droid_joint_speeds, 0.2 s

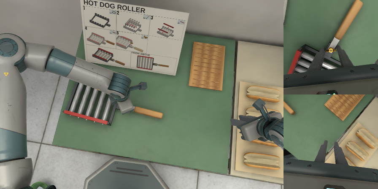R joints 97 92 -91 136 -91 75 15, 432 -416 999, 30 17 -94, 50 -87 0, 24. L joints 96 19 -109 119 -94 73 40, 465 26 881, 0 0 -100, -86 -50 0, 46. Torso joints 698. Base. Camera 208 -88 1911, 29 4 -96, 13 -99 -1

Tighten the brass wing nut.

[0.04, 0.00, 0.04, -0.01, 0.05, 0.05, 0.00, 0.81, 0.04, 0.00, 0.02, 0.01, 0.06, 0.02, 1.87, 0.64, -0.021, 0.000, 0.000, 0.00]
